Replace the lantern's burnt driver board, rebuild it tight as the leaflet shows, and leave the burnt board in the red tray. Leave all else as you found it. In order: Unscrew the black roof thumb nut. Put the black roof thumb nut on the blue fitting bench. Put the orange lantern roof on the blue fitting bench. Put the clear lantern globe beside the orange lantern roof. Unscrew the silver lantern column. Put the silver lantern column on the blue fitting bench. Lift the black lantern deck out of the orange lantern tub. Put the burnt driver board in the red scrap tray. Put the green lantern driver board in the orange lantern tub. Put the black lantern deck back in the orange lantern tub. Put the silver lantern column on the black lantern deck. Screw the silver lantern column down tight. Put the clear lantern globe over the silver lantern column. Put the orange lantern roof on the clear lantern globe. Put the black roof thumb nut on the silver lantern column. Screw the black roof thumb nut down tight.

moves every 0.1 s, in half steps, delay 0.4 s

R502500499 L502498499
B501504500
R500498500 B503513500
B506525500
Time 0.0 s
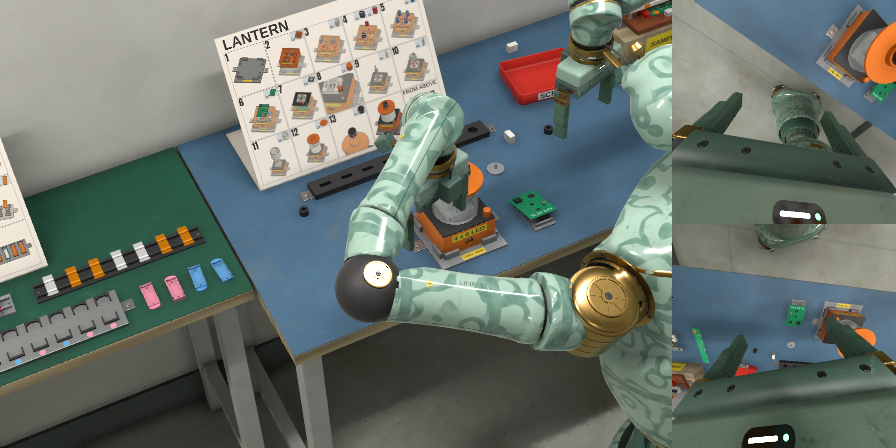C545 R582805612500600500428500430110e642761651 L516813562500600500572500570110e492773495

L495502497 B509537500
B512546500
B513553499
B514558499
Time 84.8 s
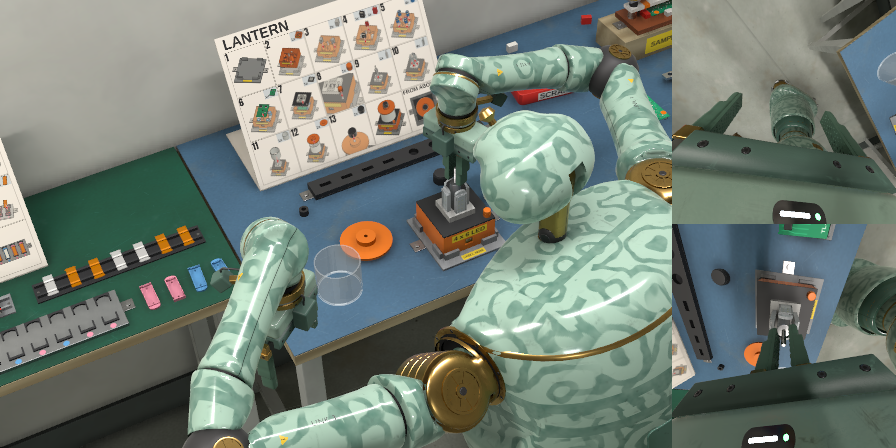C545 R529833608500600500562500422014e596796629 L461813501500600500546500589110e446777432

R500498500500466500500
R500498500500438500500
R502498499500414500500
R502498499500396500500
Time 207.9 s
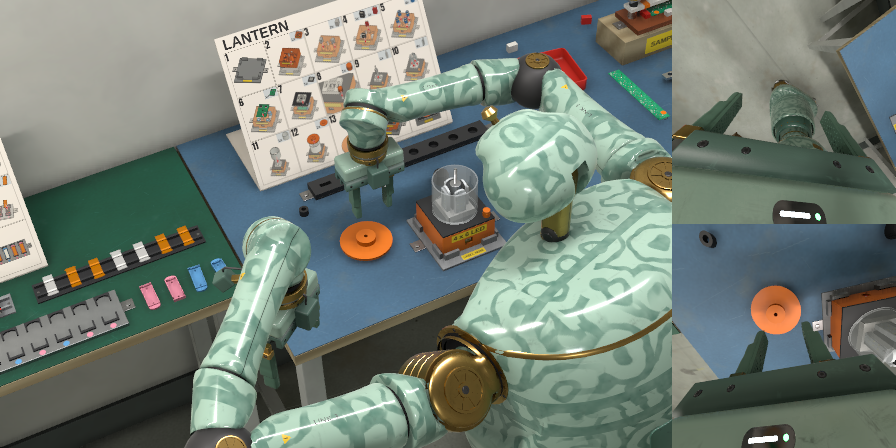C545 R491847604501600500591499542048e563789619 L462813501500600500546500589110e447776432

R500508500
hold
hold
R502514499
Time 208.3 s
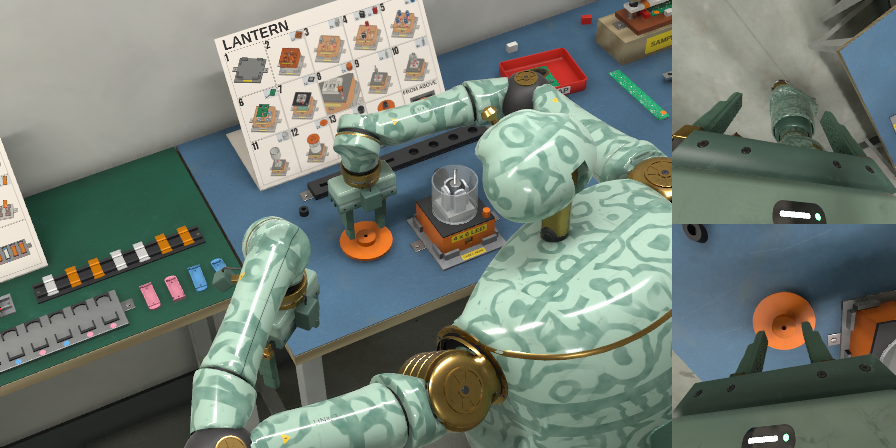C545 R488859603500600499591500542048e560797618 L462813501500600500546500589110e447776432

R502528499
R500522500
R500506500500500500484
hold
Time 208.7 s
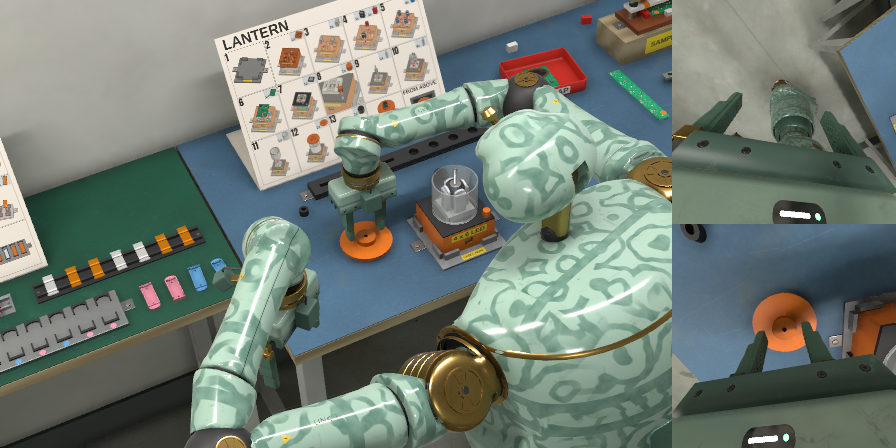C545 R488860603500600500591501542048e560799618 L462813501500600500546500589110e447776432

hold
hold
R503494500
R503474500500500500496
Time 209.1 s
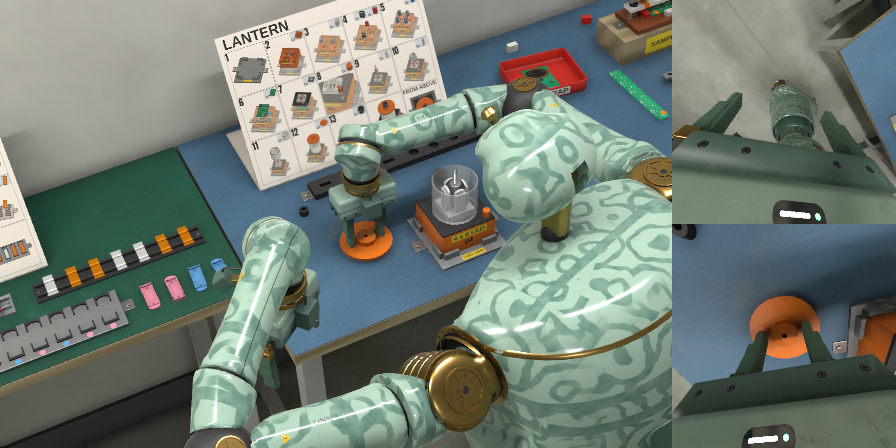C545 R488863603500600500591500542035e560800617 L462813501500600500546500589110e447776432

R504448499
R514422501
R528404502
R548396503
R563396506
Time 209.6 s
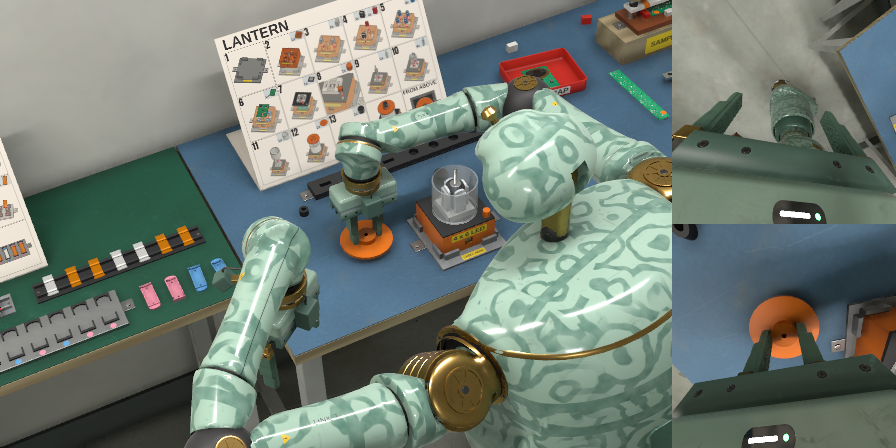C545 R488861604500600500591501542035e560799618 L462813501500600500546500589110e447777432

R569402506
R569414506
R561436506
R554460504
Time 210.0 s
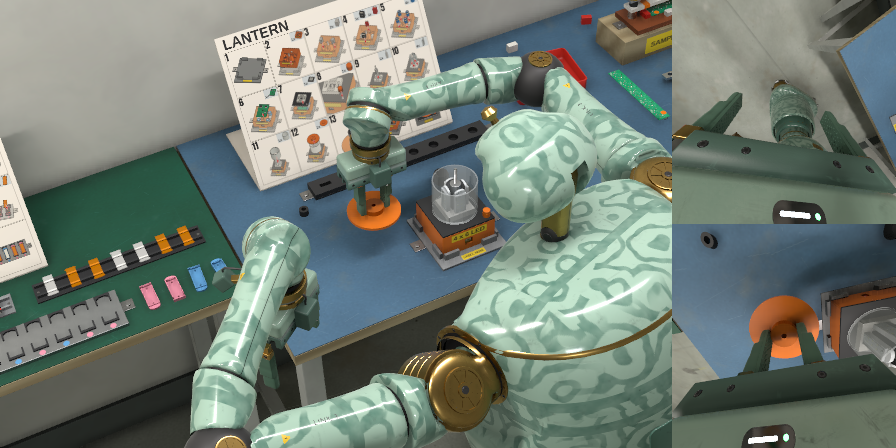C545 R494841604499600500591501542035e566787621 L461813501500600500546500589110e447777432

R562472507
R572478509
R570488508
R561502506
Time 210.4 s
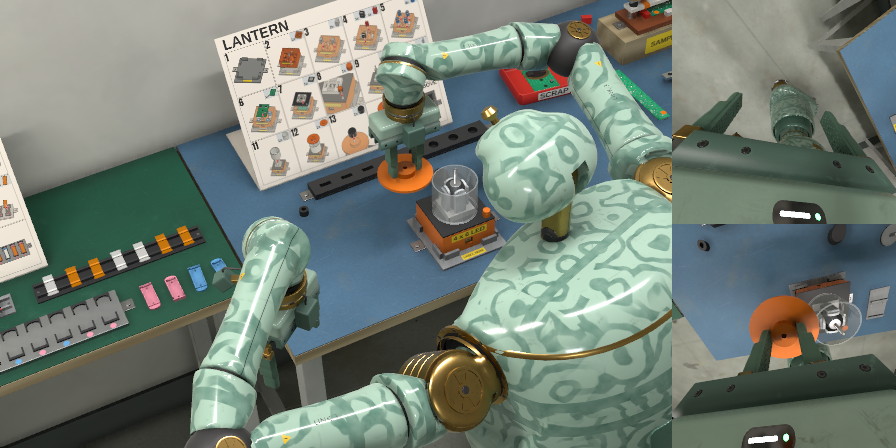C545 R508823606499600500591501542035e579777624 L462813501500600500546500589110e447777432

R542520503
R524530503
R511522501
hold
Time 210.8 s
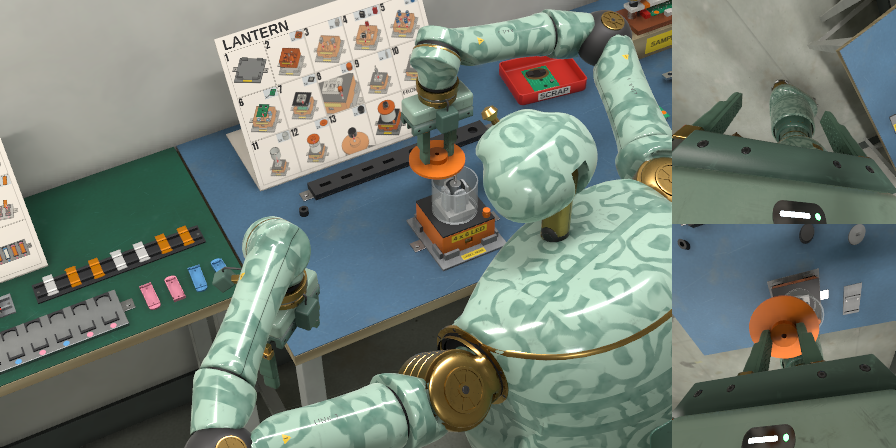C545 R523819608499600500591501542035e592775626 L462813501500600500546500589110e447777432

hold
hold
hold
R501500502
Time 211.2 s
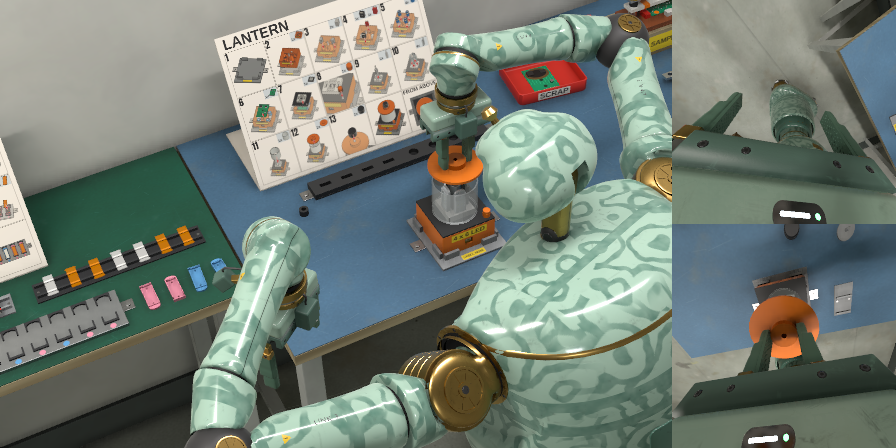C545 R529823608500600499591500542035e599778628 L462813501500600500546500589110e447777432

R500502503
R500506503
R500508500
R502510499
R502510499
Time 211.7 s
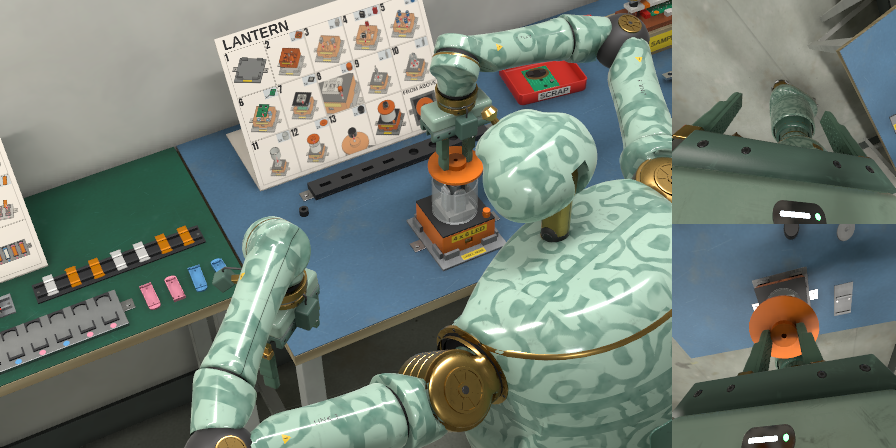C545 R529824609500600499591500542035e599778628 L462813501500600500546500589110e447776432

R502508499
R500508500
R500510500
R500510500
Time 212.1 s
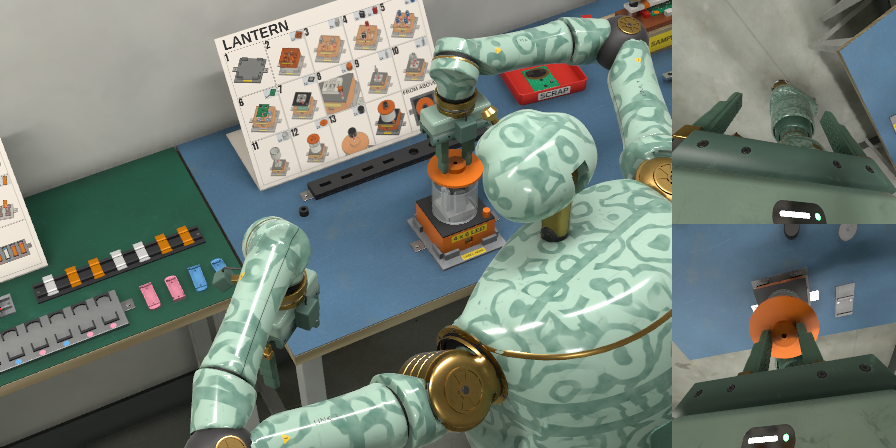C545 R529826609500600499591500542035e599780628 L462813501500600500546500589110e447776432

R502510499
R502508499
R502508499
R502510499
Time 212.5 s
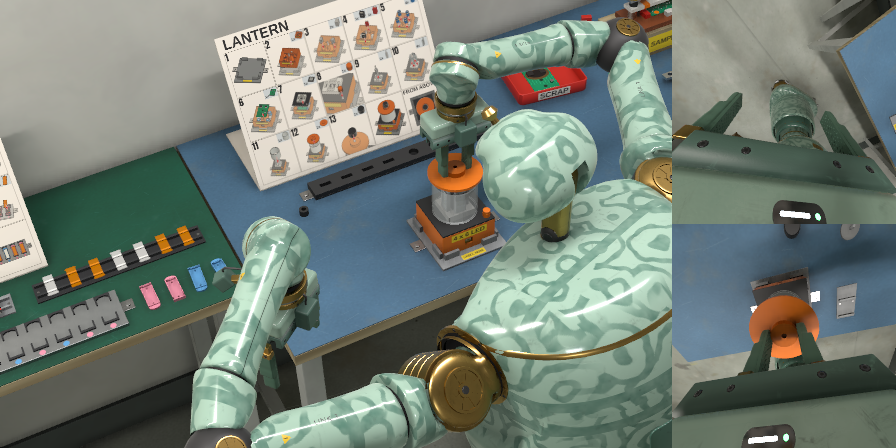C545 R529828609500600499591500542035e599781628 L462813501500600500546500589110e447776432

R500510500
R500510500
R502510499
R502498499
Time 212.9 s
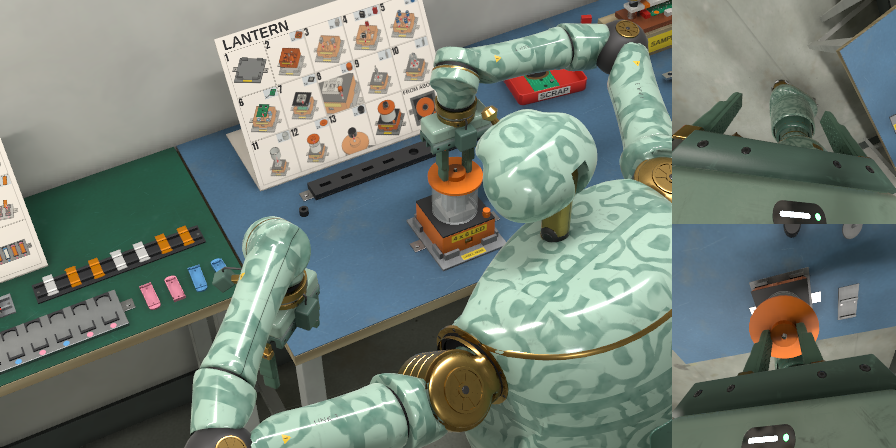C545 R529830609500600499591500542035e599782628 L462813501500600500546500589110e447776432

hold
hold
hold
hold
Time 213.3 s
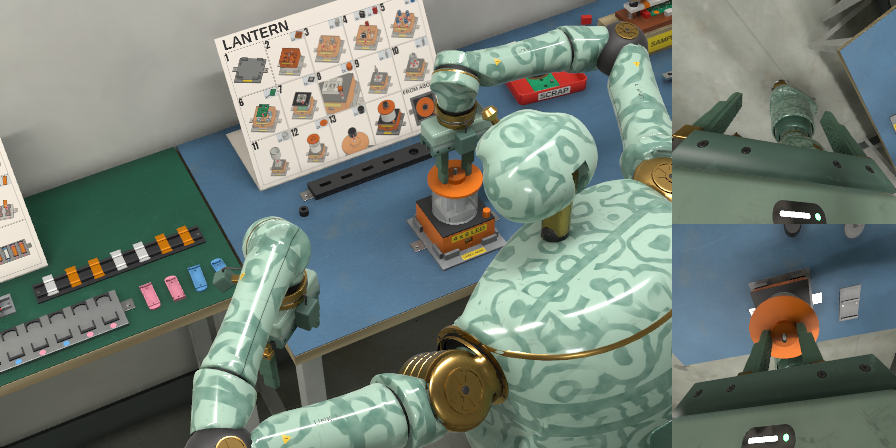C545 R529832609500600500591500542035e599783629 L462813501500600500546500589110e447776432

hold
R500500500
R502500499500500500513
R502500499
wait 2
R500496500
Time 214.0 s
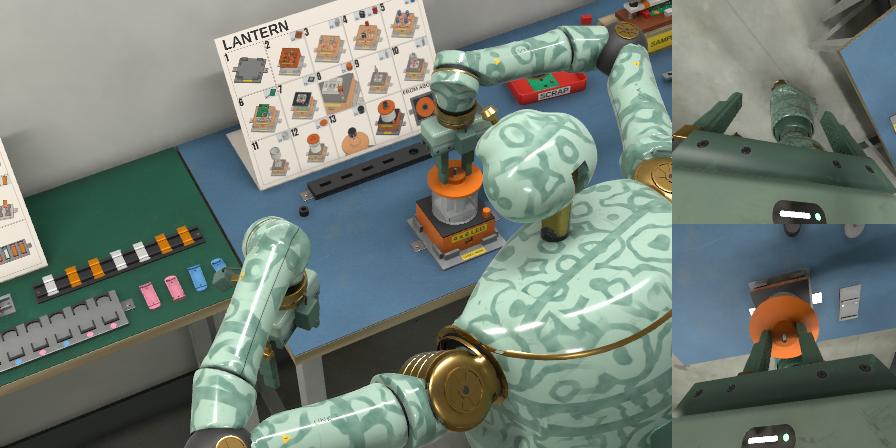C545 R529832609500600499591500542044e599783629 L462813501500600500546500589110e447776432

R502478499
R500458500500500500495
R499448511
R498452525
R497474537
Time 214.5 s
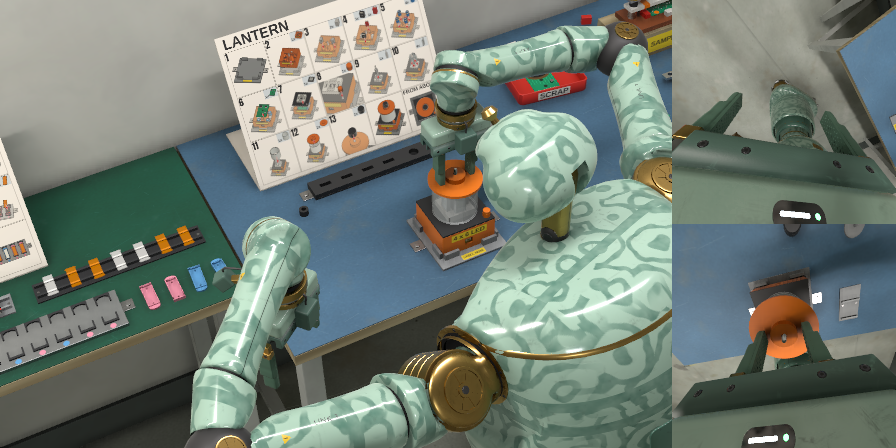C545 R529832609500600499591500542048e599783629 L462813501500600500546500589110e447776432

R497500548500500500496
R494518561
R494526569
R494528563
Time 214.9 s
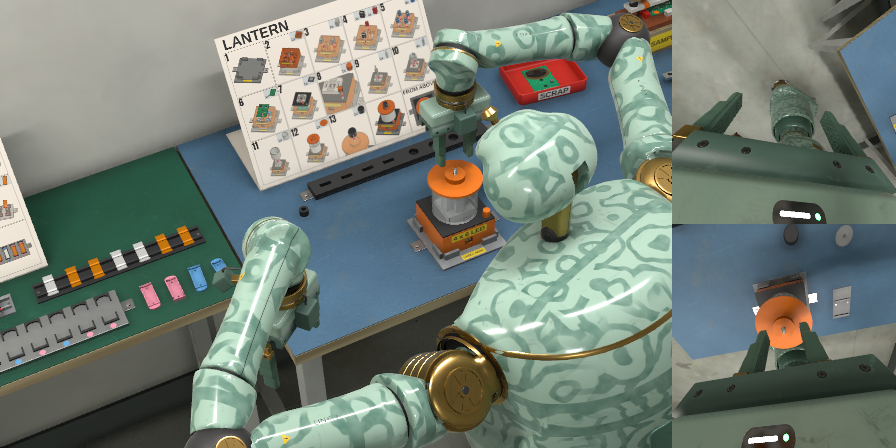C545 R528821612500600499591501542043e599777627 L462813501500600500546500589110e447776432

R495532552
R494548551
R494562551
R496562541
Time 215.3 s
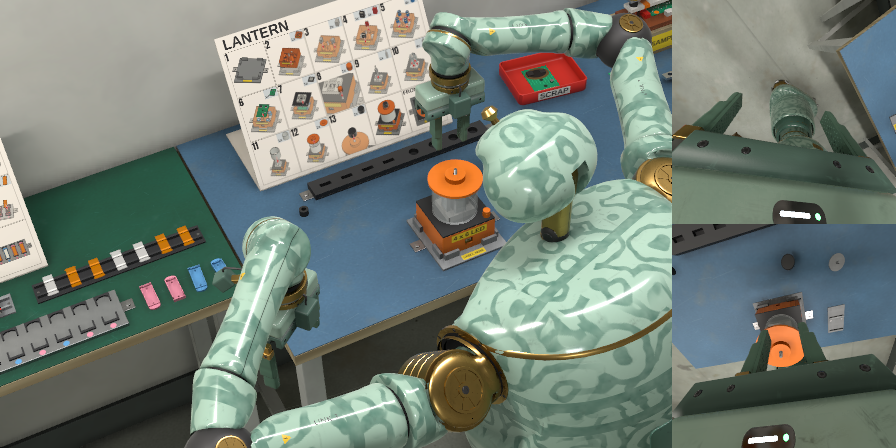C545 R527825626500600499591501542039e600779628 L462813501500600500546500589110e447777432

R498556531503502500500
R498568525
R497584524
R499576517
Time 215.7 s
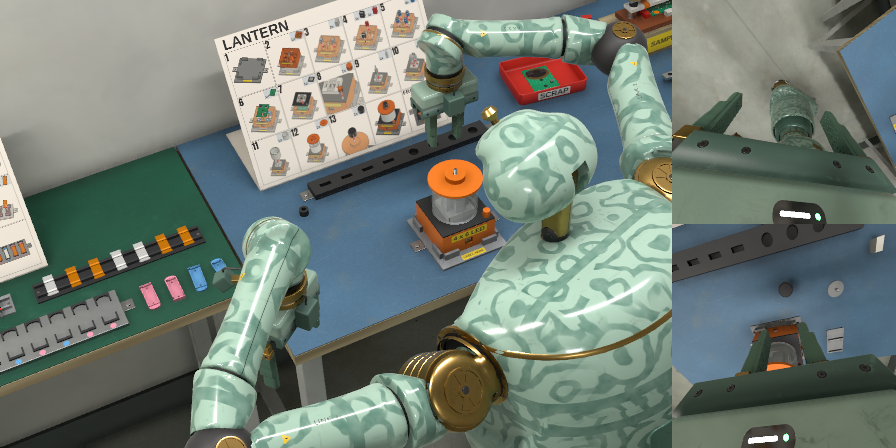C545 R526835636500600499591500542039e598784629 L462813501500600500546500589110e447777432

R500554506
R500528500
hold
hold
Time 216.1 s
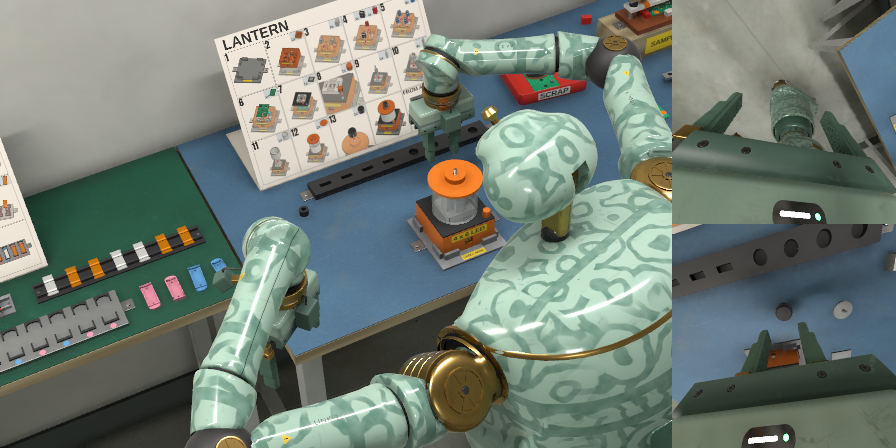C545 R525851642501600500591500542039e597791629 L462813501500600500546500589110e447776432

hold
R500512500
R498526501
R500530500
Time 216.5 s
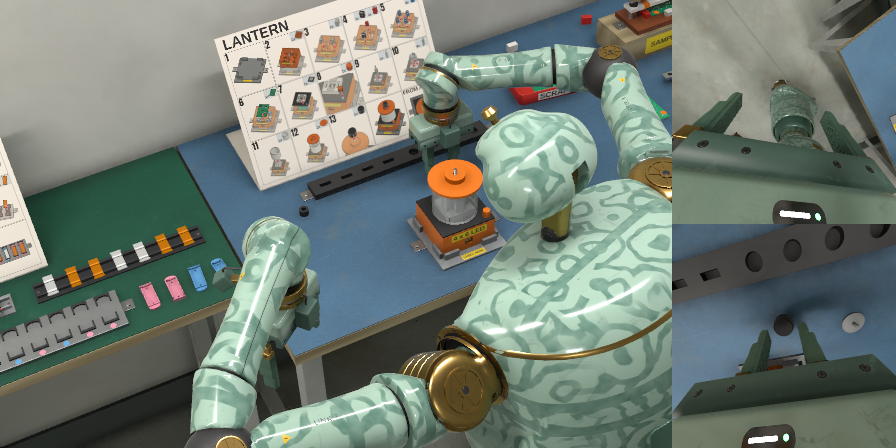C545 R525859643500600500591500542039e596795629 L462813501500600500546500589110e447776432

R500524500
R500514500
R502504499500500500487
hold
